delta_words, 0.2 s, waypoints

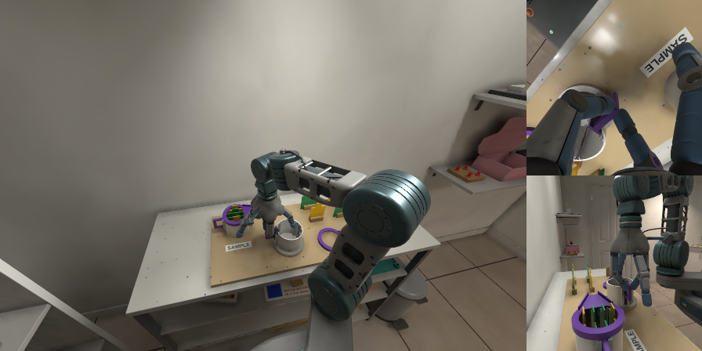R 13 541 431, 0 100 0, -21 0 98, 3, tips 0 -11 156, 97 0 155, 0 11 157, -98 0 155. Camera 1523, 0 58 81, 100 0 0

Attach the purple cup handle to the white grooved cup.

R down 21 close 3t500518489i500500500m500472480r500500500
